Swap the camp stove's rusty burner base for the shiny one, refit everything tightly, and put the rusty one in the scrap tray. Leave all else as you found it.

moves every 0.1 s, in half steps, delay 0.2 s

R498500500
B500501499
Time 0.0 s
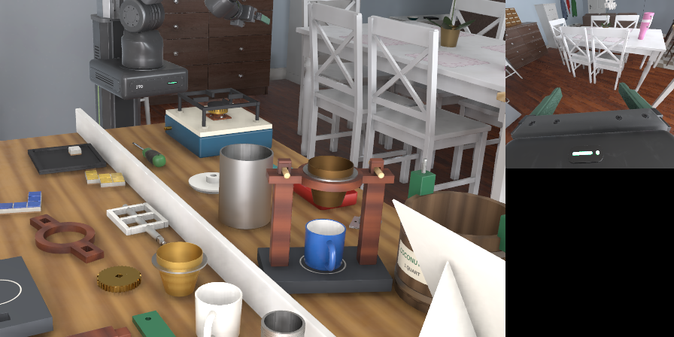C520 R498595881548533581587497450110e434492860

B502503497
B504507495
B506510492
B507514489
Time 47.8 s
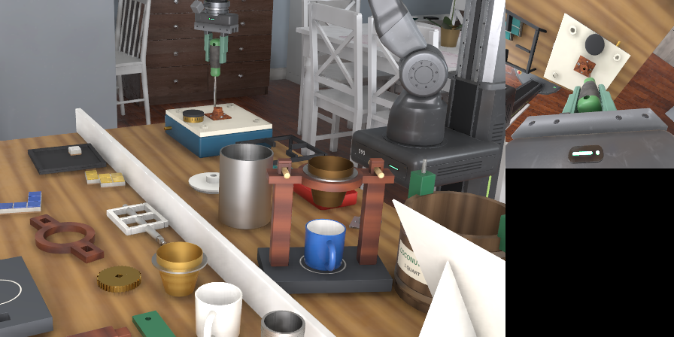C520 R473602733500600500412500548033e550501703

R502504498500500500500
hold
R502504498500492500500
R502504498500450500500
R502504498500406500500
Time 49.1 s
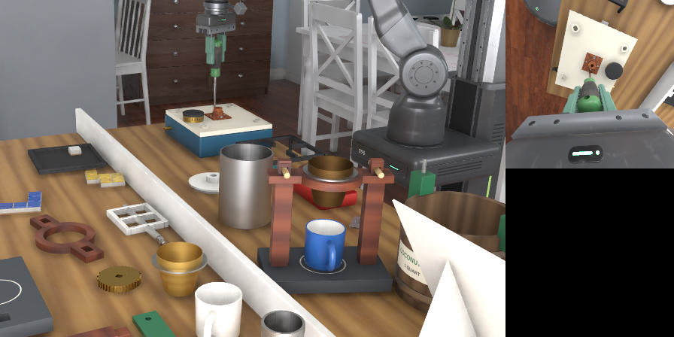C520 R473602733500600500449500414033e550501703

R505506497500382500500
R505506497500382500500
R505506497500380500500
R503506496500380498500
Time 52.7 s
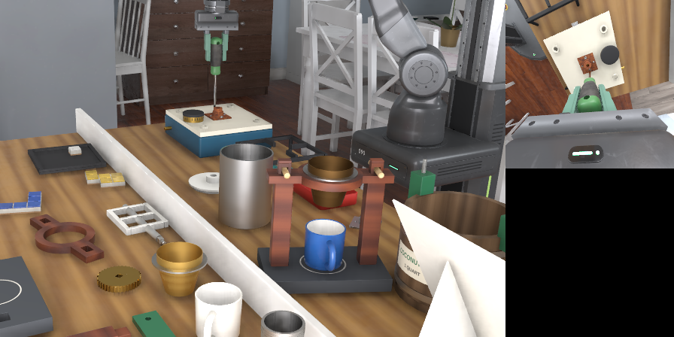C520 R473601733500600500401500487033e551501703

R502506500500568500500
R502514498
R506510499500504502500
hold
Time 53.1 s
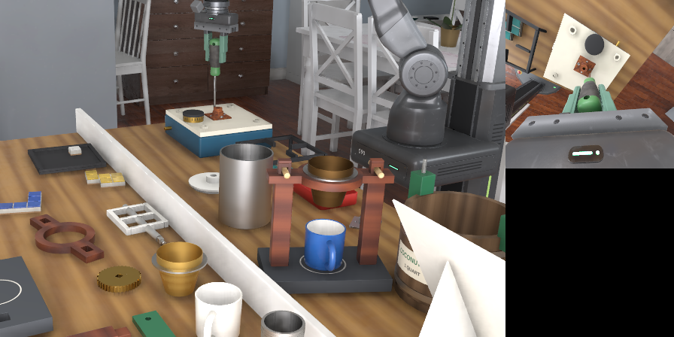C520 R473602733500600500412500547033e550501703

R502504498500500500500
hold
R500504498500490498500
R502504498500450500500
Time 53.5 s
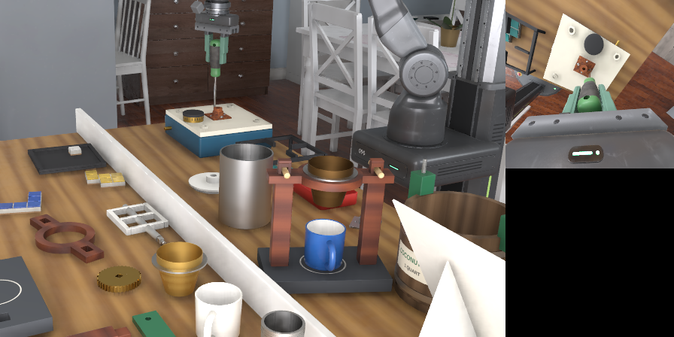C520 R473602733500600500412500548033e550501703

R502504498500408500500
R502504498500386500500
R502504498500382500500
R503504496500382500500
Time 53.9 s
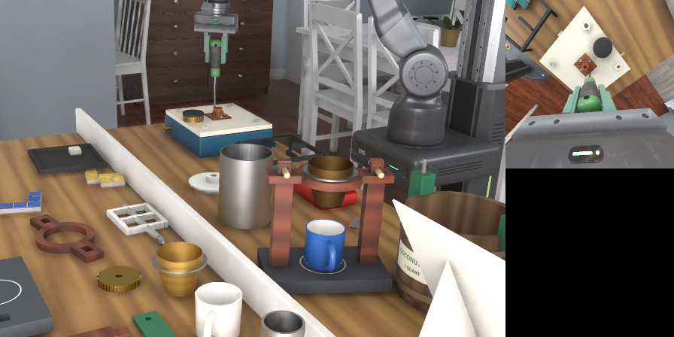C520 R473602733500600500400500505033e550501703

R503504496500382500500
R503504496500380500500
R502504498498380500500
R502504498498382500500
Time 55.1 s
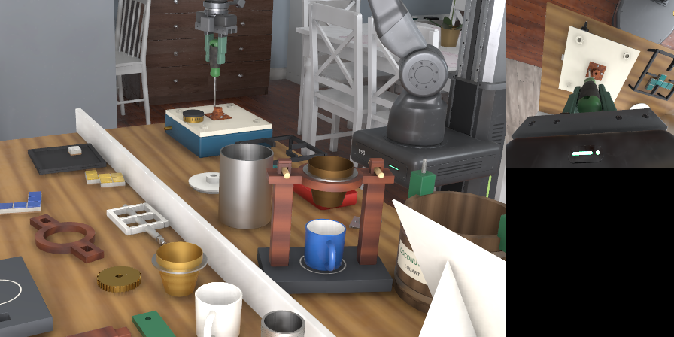C520 R473602733500600500578500437033e550501703

R502506500498380498500
R506506499500382500500
R504506499500382500500
R504506499500382500500
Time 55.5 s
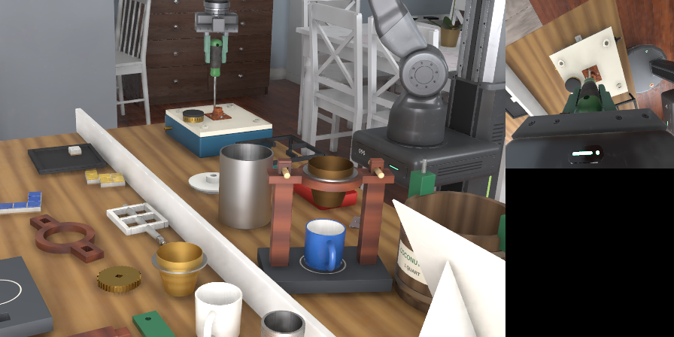C520 R473602733500600500598500519033e550501703

R502504498500390498500
R504496499500430500500
R504490499500480500500
R504488499500542500500
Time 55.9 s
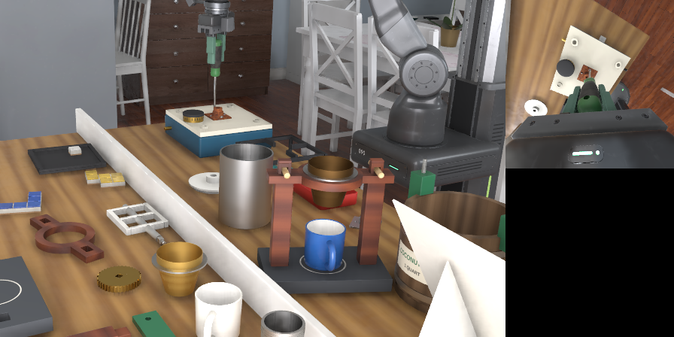C520 R473602733500600500551500586033e550501703

R502492498500590500500
R502496498500612500500
R502498498500616500500
R502498498500616500500
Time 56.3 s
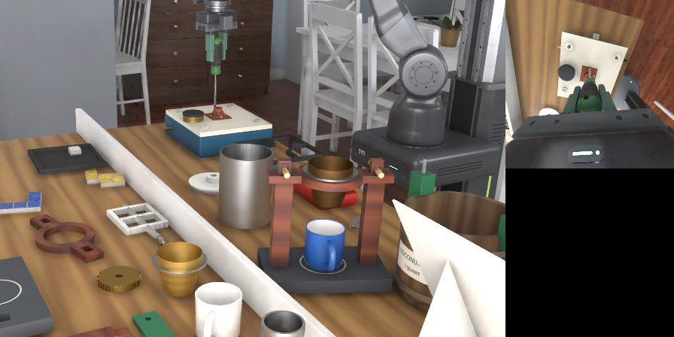C520 R473601733500600500577500564033e551500703

R502498498500616500500
R502498500500616500500
R502498500500616500500
R502498498500616500500
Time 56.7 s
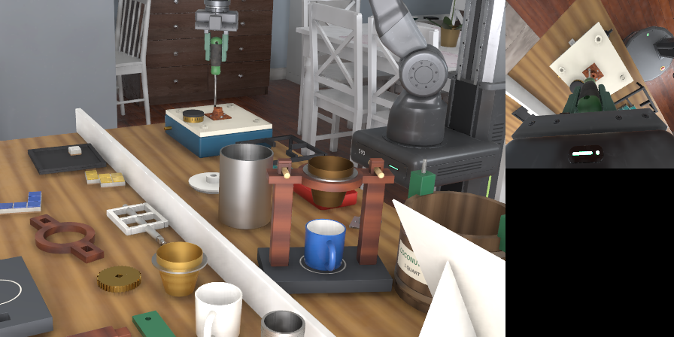C520 R473601733500600500599500483033e551500703

R502498498500616500500
R502498498500616500500
R502498500500618500500
R502498500500618500500
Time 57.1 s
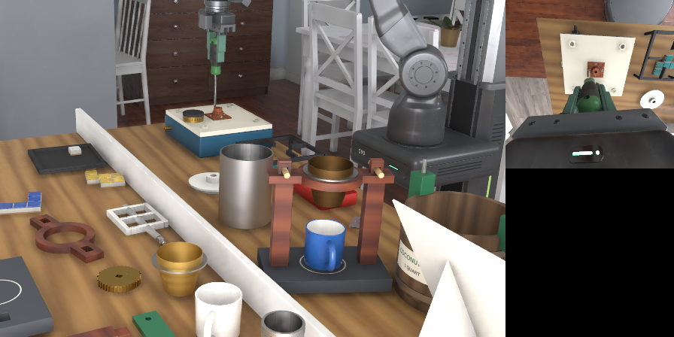C520 R473601733500600500551500414033e551500703

R502498498500616500500
R502498498500616500500
R502498500500616500500
R502498500500616500500
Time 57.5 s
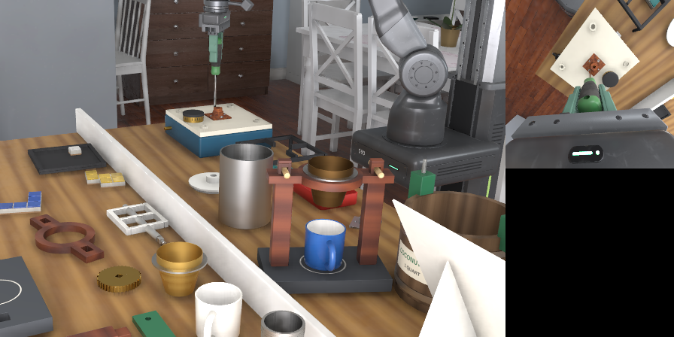C520 R473601733500600500466500406033e551501703

R502498500500616500500
R504496499500616502500
R504496499500618502500
R502498500500618500500
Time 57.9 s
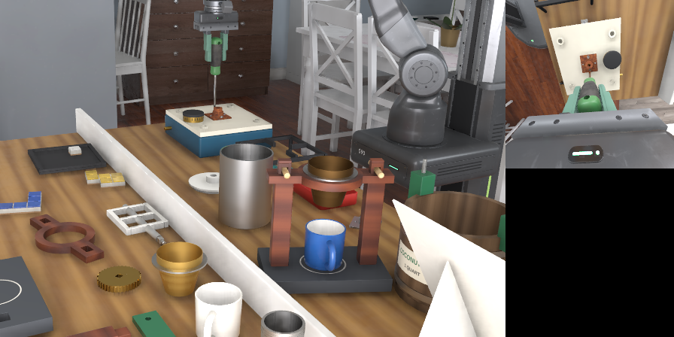C520 R473601733500600500406500465033e550501703

R502500500500608500500
R502506500500568500500
R504512499
R502510498500504500500
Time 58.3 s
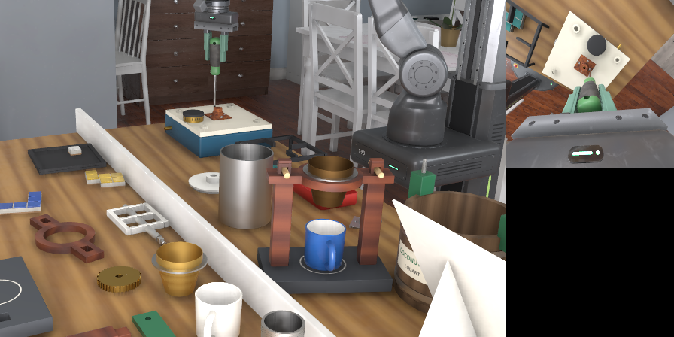C520 R473601733500600500410500544033e551501703

hold
hold
R502504498500450500500
R502504498500402500500
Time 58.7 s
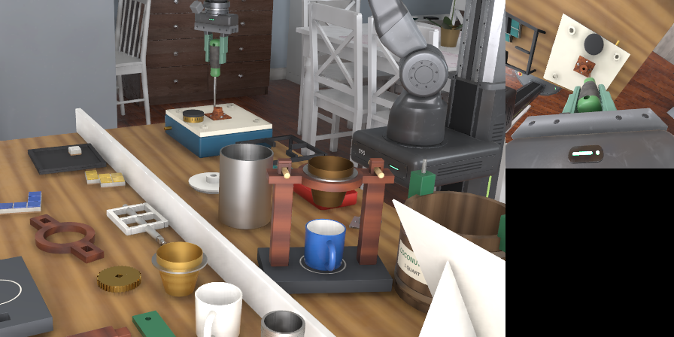C520 R473602733500600500412500548033e550501703

R502504498500384500500
R502504498500382500500
R502504498500380500500
R503504496500380500500
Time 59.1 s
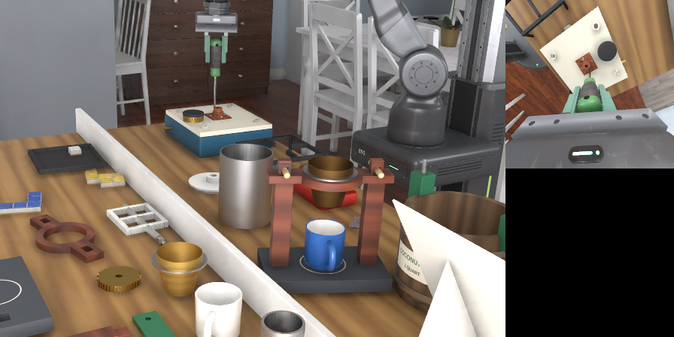C520 R473602733500600500401500483033e550501703

R503504496500382500500
R503504496500382500500
R503504496500382500500
R505504497500380500500
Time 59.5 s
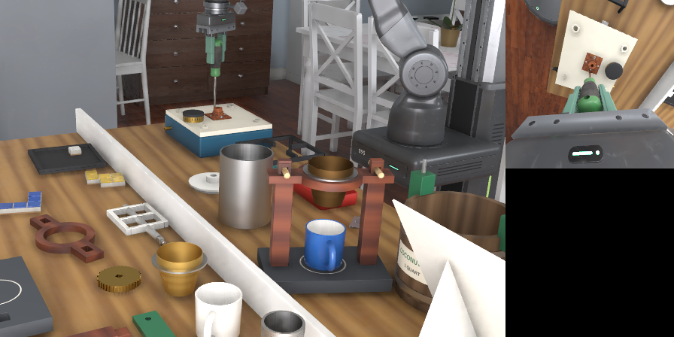C520 R473602733500600500449500414033e550501703

R504504499498380500500
R504504499498382500500
R503504496500382498500
R503506496500382498500
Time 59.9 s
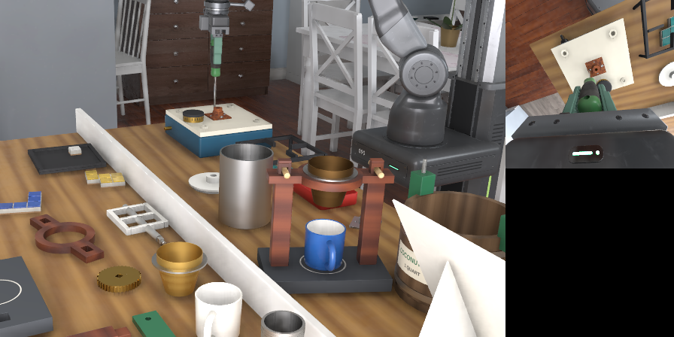C520 R473602733499600500534500406033e550501703

R505506497500380500500
R504506501498380500500
R503506496500382498500
R502506498500382498500
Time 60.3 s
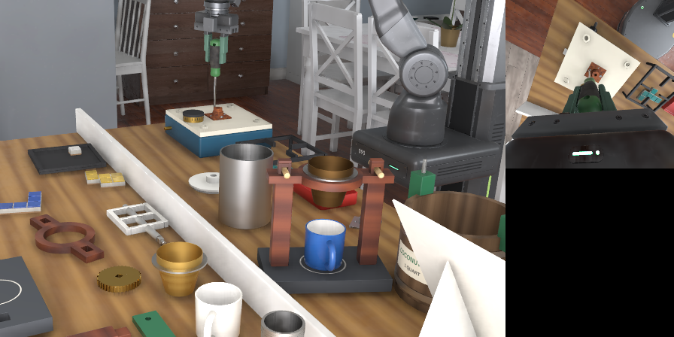C520 R473602733499600500594501466033e550501703

R504506499500380500500
R504506501498380500500
R504506499500382500500
R504504499500390500500
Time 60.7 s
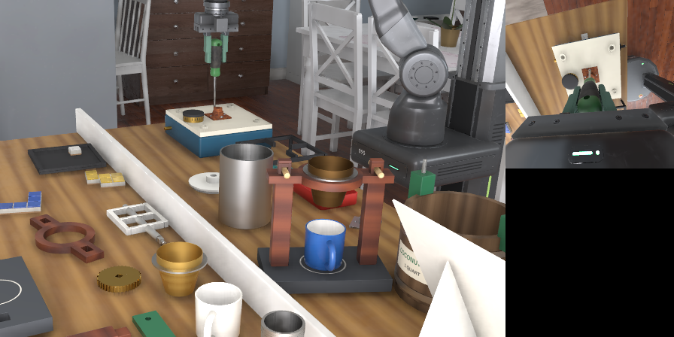C520 R473602733500600500587500550033e550501703

R504496499500430500500
R504490499500480500500
R504488499500542500500
R504492499500590500500
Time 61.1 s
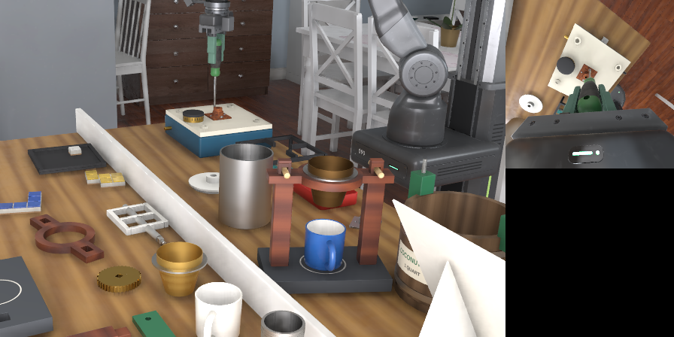C520 R473602733500600500542501591033e550501703

R502496498500612500500
R502498498500616500500
R500498500500616498500
R500498500500616498500
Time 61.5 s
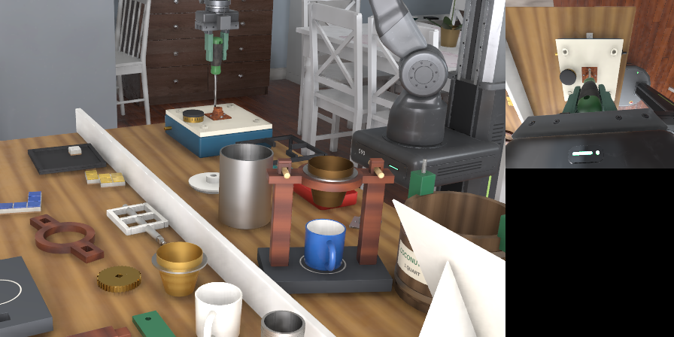C520 R473601733500600500589501546033e551500703

R501498496502616500500
R503498496502616500500
R502498500500618500500
R502498500500618500500
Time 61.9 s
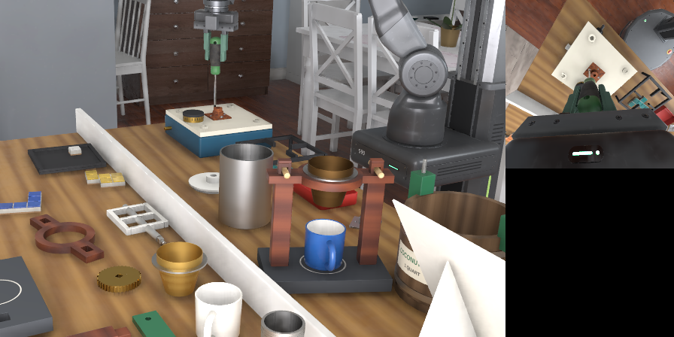C520 R473601733500600500593500462033e551501703

R502498500500616500500
R502498498500616500500
R506498501500616502500
R502498500500616500500
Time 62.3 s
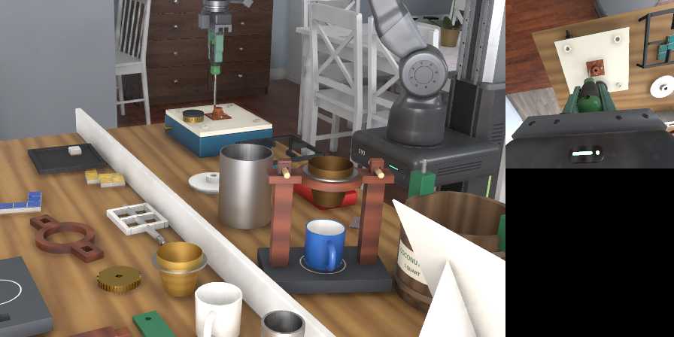C520 R473601733500600500530500405033e550501703

R502496498500616500500
R502498498500616500500
R504498501500616500500
R502498500500618500500
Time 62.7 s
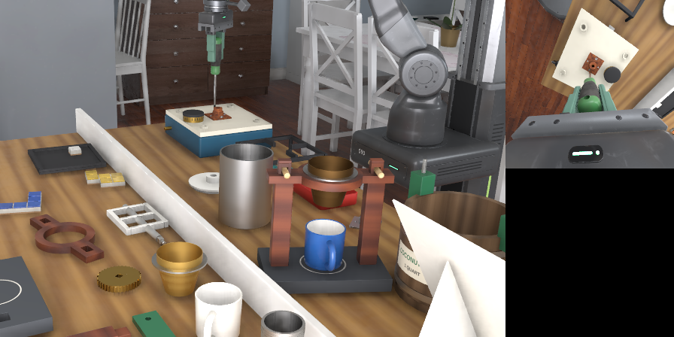C520 R473601733500600500456500410033e550501703

R502498500500618500500
R503498496502616500500
R503498496502616500500
R502498500500608500500
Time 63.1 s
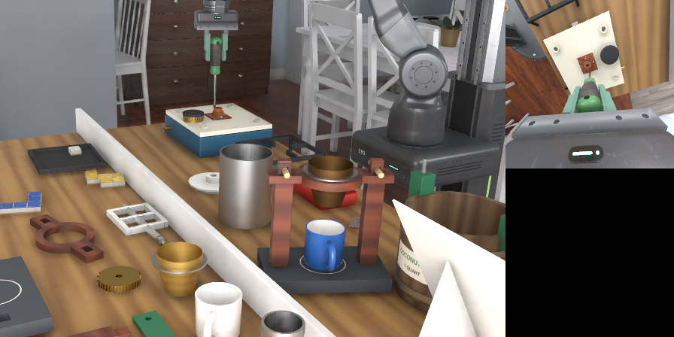C520 R473601733500600500401500487033e550501703

R504506501500568502500
R506512499
R502508498500504500500
hold
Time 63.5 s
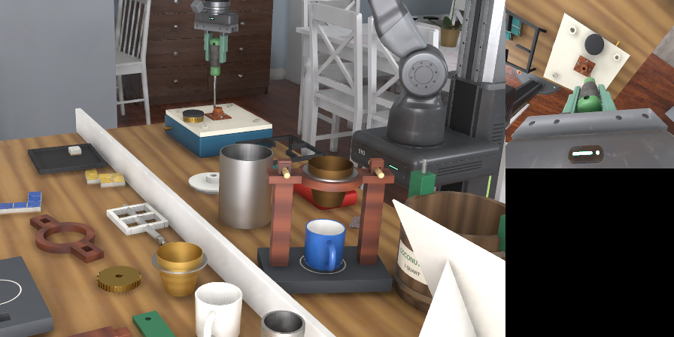C520 R473602733500600500412500547033e550501703

hold
hold
R502504498500450500500
R502504498500402500500
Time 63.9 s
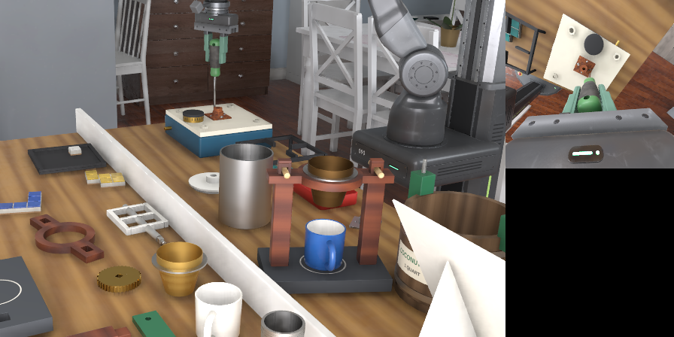C520 R473602733500600500412500548033e550501703

R502504498500384500500
R502504498500382500500
R502504498500382500500
R503504496500382500500
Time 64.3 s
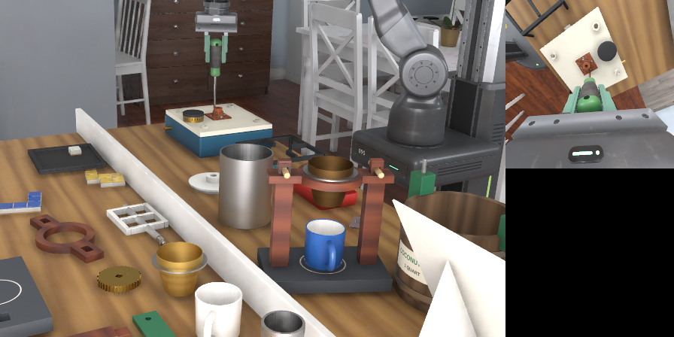C520 R473602733500600500400500494033e550501703

R503504496500380500500
R503504496500380500500
R505504497500382500500
R502504500498382500500
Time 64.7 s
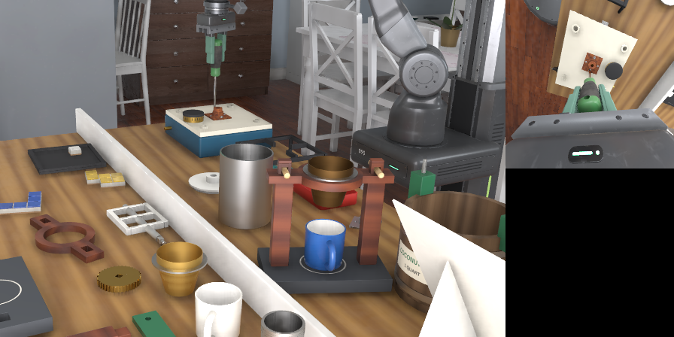C520 R473602733500600500450500414033e550501703

R504504501498380500500
R505506497500380500500
R505506495502382500500
R501506496500382498500
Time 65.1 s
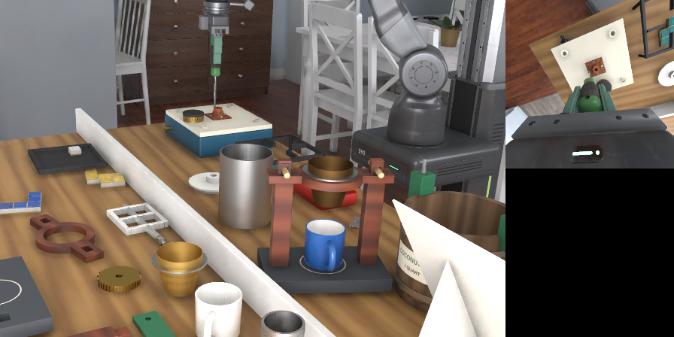C520 R473602733499600499534500406033e550501703

R502506500498382498500
R504506501498382500500
R505506497500380500500
R505506495502380500500
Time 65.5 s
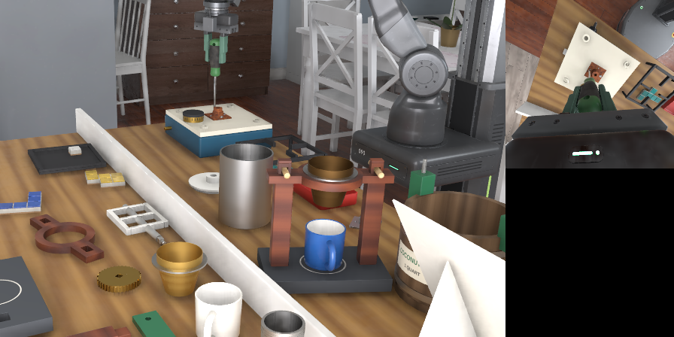C520 R473602733500600500594500465033e550501703

R502506498500382498500
R502506500498382498500
R504506499500380500500
R504504499500388500500
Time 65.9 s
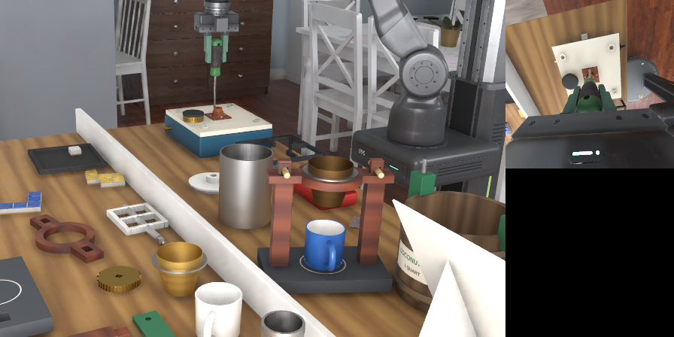C520 R473602733500600500587500549033e550501703

R504496499500430500500
R504490499500482500500
R504488499500542500500
R502492498500590500500
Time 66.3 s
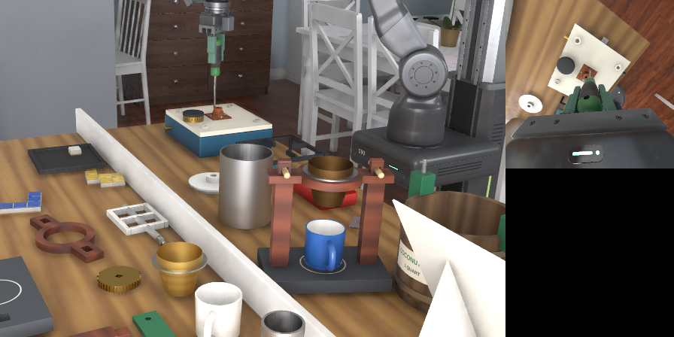C520 R473601733500600500542500591033e551501703

R502496498500612500500
R502498498500616500500
R502498498500616500500
R502498500500616500500
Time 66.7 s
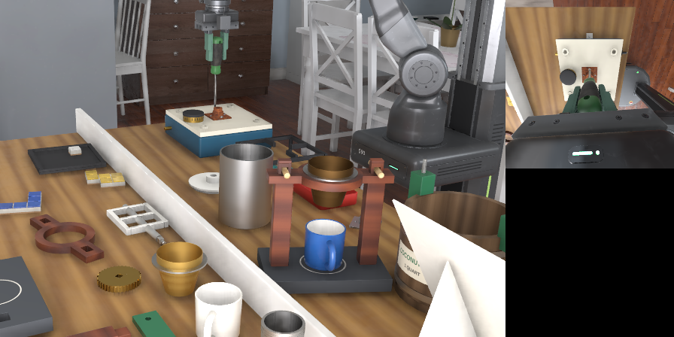C520 R473600733500600500589500546033e551500703

R502498500500616500500
R502498500500616500500
R502498498500616500500
R502498498500618500500
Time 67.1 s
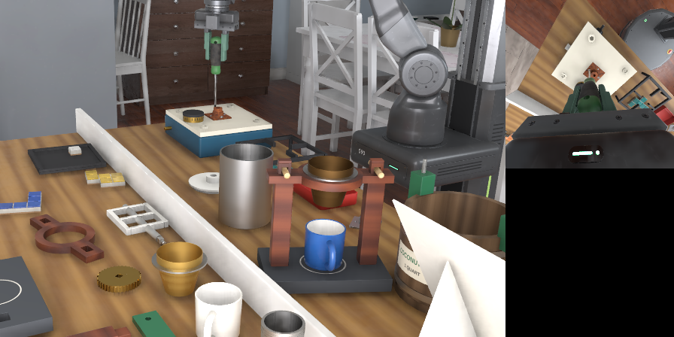C520 R473600733500600500593500462033e551500703

R502498498500618500500
R502498500500616500500
R502498500500616500500
R502498500500616500500
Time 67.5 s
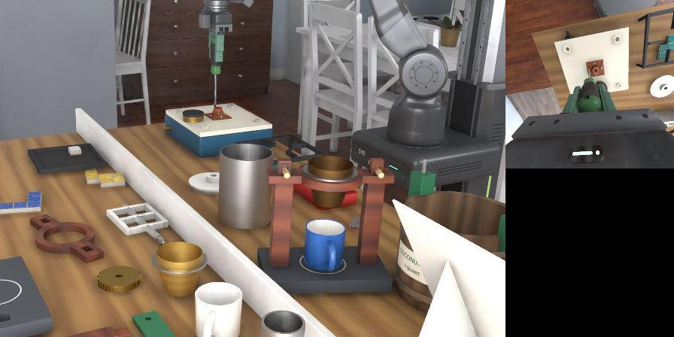C520 R473600733500600500530500405033e551500703

R502498498500616500500
R502498498500616500500
R502498500500616500500
R502498500500616500500
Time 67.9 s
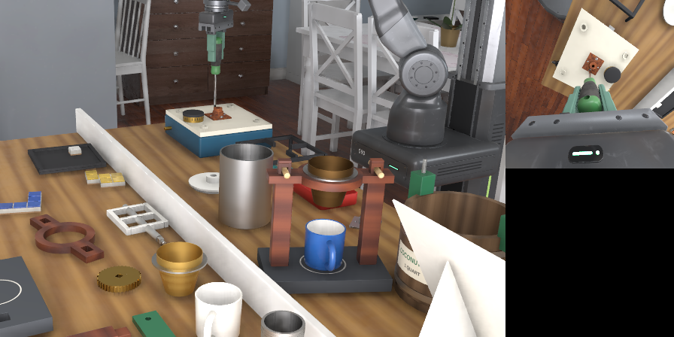C520 R473601733500600500447500415033e551501703

R502498500500618500500
R503496496502618500500
R503496496502616500500
R506498499500608502500
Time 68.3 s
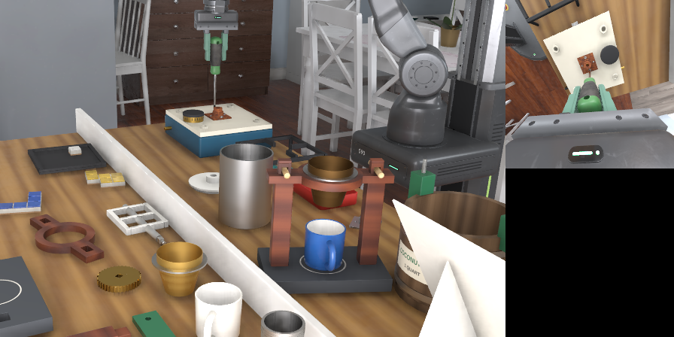C520 R473601733500600500401500487033e550501703

R506508501500568502500
R502512500500524500500
R500510498500504500500
hold
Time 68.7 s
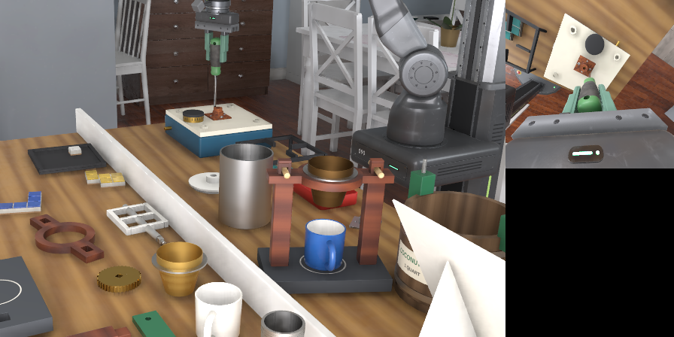C520 R474601733500600500411500546033e551501703

hold
hold
R502504498500450500500
R502504498500402500500
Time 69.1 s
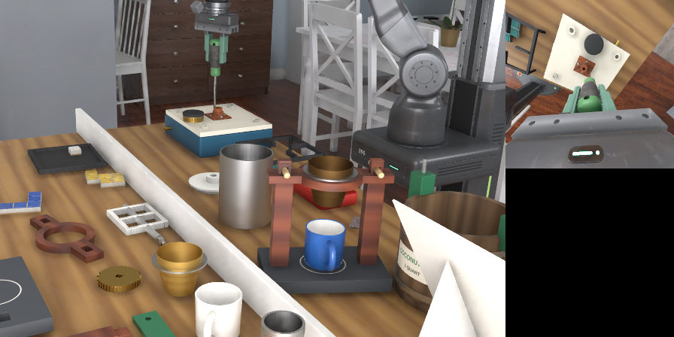C520 R473602733500600500412500548033e550501703

R502504498500384500500
R502504498500382500500
R503504496500382500500
R503504496500382500500
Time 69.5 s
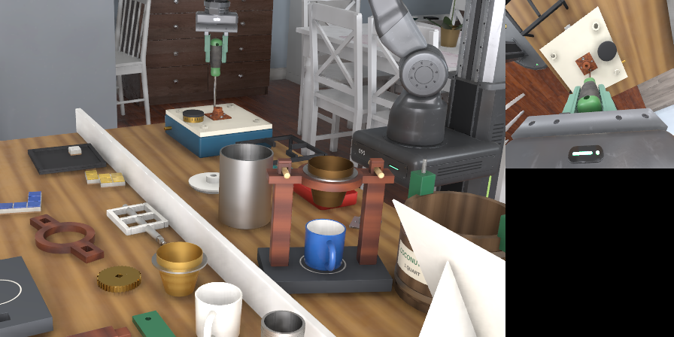C520 R473602733500600500401500483033e550501703

R503504496500380500500
R502504498498380500500
R500504498498382498500
R505504497500382500500
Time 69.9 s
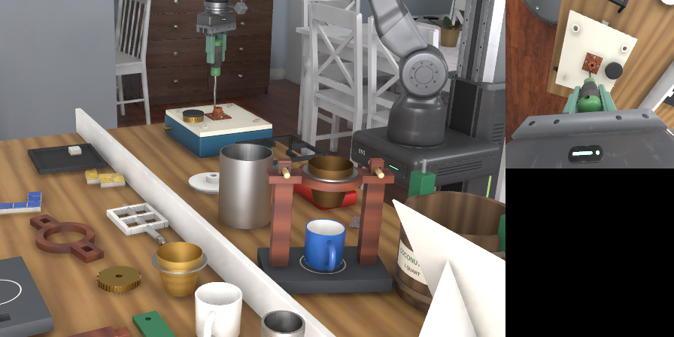C520 R473602733499600501450500414033e550501703

R505504497500380500500
R505504497500380500500
R502504498498382498500
R503506496500382498500
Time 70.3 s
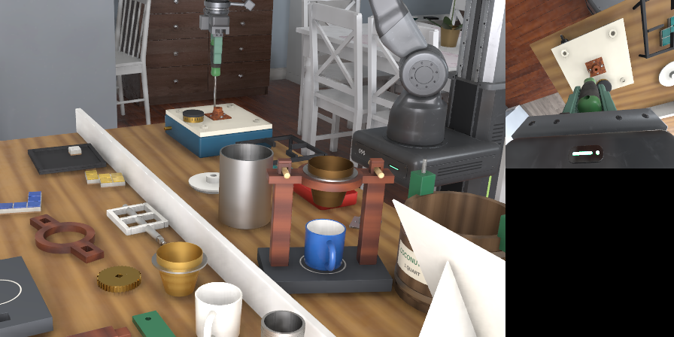C520 R473602733499600500523501403033e551501703

R503506496500382498500
R507506497500380500500
R506506501498380500500
R502506500498382498500
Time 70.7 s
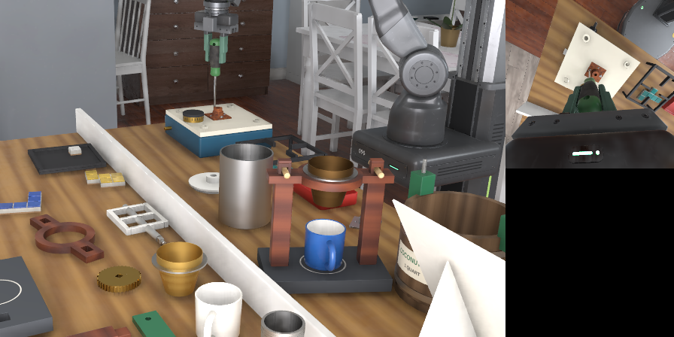C520 R473602733500600501594501465033e550501703

R502506498500382498500
R504506499500380500500
R504506499500380500500
R502504498500390498500
